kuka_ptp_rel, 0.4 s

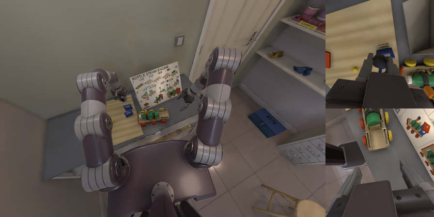R joints 22 49 -9 117 -137 -42 32, 426 -223 169, 2 49 -87, 100 -3 0, 94. L joints 1 59 4 71 0 45 -14, 575 198 136, 1 1 -100, -24 -97 -1, 33. Torso joints 796. Base. Camera 11 -14 837, 51 -10 -85, -19 -98 0

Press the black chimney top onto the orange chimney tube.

L: PTP_REL {A1 -7.72, A2 -12.96, A3 4.96, A4 15.44, A5 0.22, A6 -7.77, A7 -8.88}
L: GRIP(22.6)
